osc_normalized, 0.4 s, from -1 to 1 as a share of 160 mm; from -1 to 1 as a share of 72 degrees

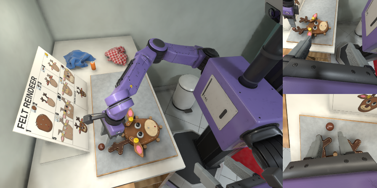R 598 56 78, 30 10 -95, 36 -93 1, 42. L 302 254 239, 17 -81 -55, -98 -9 -18, 94. Base. Camera 539 332 661, -15 -63 -76, -98 17 6

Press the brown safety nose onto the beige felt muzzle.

[0.141, 0.021, -0.122, 0.017, -0.023, -0.109, 0.10, 0.000, 0.000, 0.000, 0.000, 0.000, 0.000, -1.00, 0.000, 0.000, 0.000]
